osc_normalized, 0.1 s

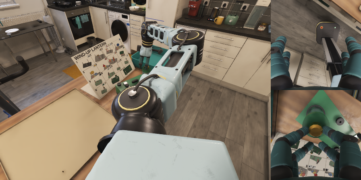R 90 -758 185, 9 -1 -100, 7 100 0, 22, tips 18 -19 132, 19 19 132, -19 13 130, -19 -12 130. L 328 226 345, 0 0 -100, 0 -100 0, 112, tips 19 66 131, 19 -66 131, -19 -66 131, -19 66 131. Base. Head -83 44. Camera 61 -84 623, 9 -71 -69, -99 -12 0

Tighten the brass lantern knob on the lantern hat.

[0.000, 0.000, 0.000, 0.000, 0.000, 0.000, 0.92, 0.000, 0.048, -0.036, 0.000, -0.062, -0.066, 0.000, -0.066, -0.062, 0.000, 0.061, -0.056, 0.000, 0.000, 0.000, 0.000, 0.000, 0.000, -1.00, 0.000, 0.000, 0.000, 0.000, 0.000, 0.000, 0.000, 0.000, 0.000, 0.000, 0.000, 0.000, 0.000, 0.000, 0.000, 0.000, 0.000]
